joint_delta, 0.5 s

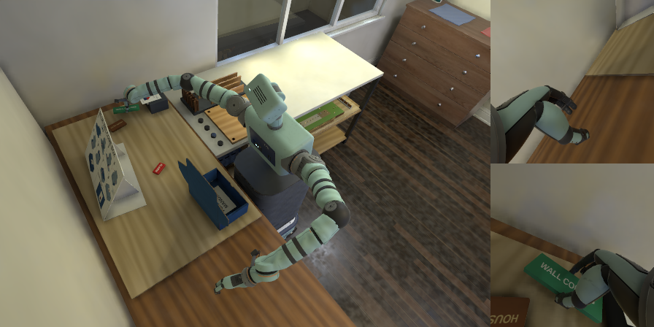R joints 58 88 -59 56 84 -80 130, 501 -745 865, 26 -9 -96, -30 -95 0, 25, tips 13 12 104, 14 61 105, 5 38 53. L joints -49 132 39 87 158 -18 -34, 599 396 932, 20 -7 -98, -92 34 -21, 40, tips 13 -13 105, 18 -66 105, 4 -65 105. Torso joints 168. Base. Camera 791 614 2050, -42 -45 -79, -80 59 9

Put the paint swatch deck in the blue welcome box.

R514612530792549390609485t501516497i501484496m500500500 L499500501499501500499501t500500500i500501500m500500500 B500500500
